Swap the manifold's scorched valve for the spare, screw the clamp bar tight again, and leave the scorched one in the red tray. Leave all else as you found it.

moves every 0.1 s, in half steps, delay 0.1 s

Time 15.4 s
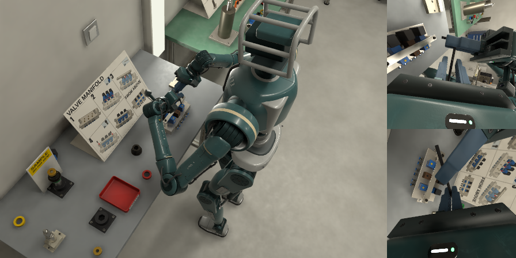C557 R499811502445581481421442482004e579807552 L507806493550549571555418517020e503805387

L459470446
L435474422493492508500
L423504417482480525500
L417532417474470538500e505452420
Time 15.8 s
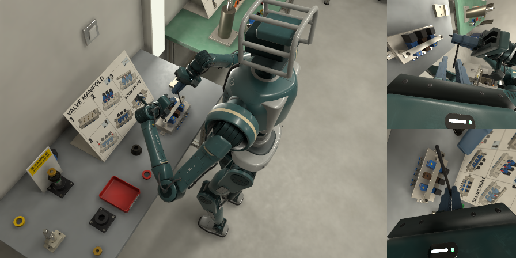C557 R499811502445581481421442482004e579807552 L495803478540558571560425527020e501797374

L413544417473466544500e515454423
R493508478499508488500 L413546417471466544500
R480520439496522464500e401484456 L413548415471466542500
R471528412499534446500e362460442 L417556415471466544500
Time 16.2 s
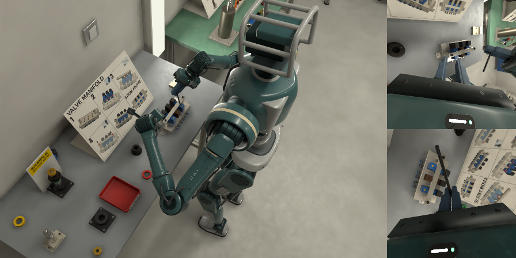C557 R497814495454587484413452489004e569806547 L476813460500579561568455558020e505786359

R470530406502538442500e362444432 L427568418471464544500
R477536415505536448500e388442433 L441574427473466542500
R484548433507534453500e416446441 L454574437474470540500
R489546453508528463500e443458453 L469562452480476531500
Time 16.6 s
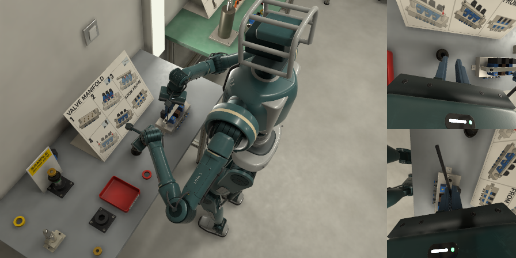C557 R492822477489599497402490514004e544794532 L462829443462584539560490580020e512784352

R492532472505518478500e466474470 L484540471489484519500
R497516486501508490500e485488487 L493520486495492508500
hold
hold
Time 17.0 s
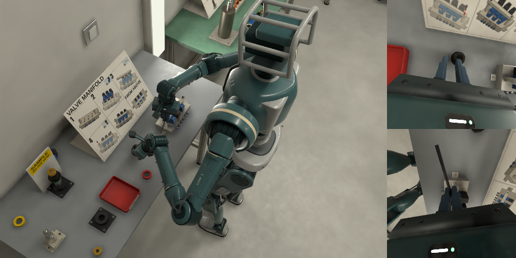C557 R491826473500600500403500523004e539790528 L460834439452582531554500584020e515787352

hold
R498500500
hold
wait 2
R497512518
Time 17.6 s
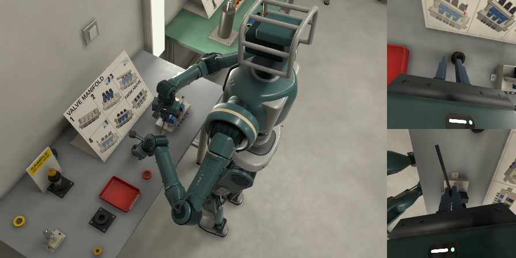C557 R491826473500600500403500523004e539790528 L460834439452582531554500584020e515787352

R494524532
R495524524498502500500
R498516508
R500512500
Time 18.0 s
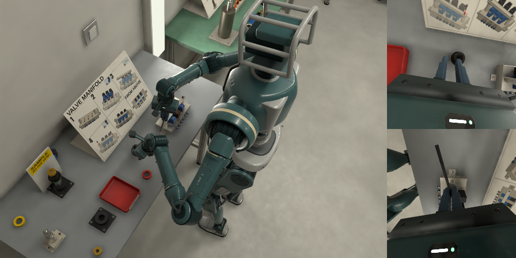C557 R490830478500600499403500523004e541791531 L460834439452582531554500584020e515787352

R500512500
hold
hold
L500502500
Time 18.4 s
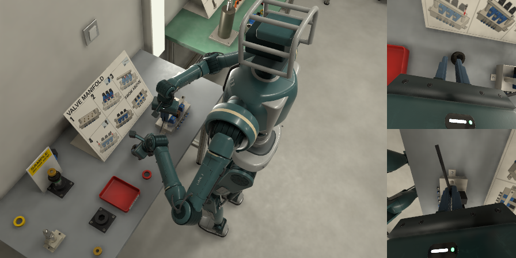C557 R490832478500600499403500523004e542792531 L460834439452582531554500584020e515787352

hold
R500504500500492500500
R502504500500454500500
R504504500500414500500
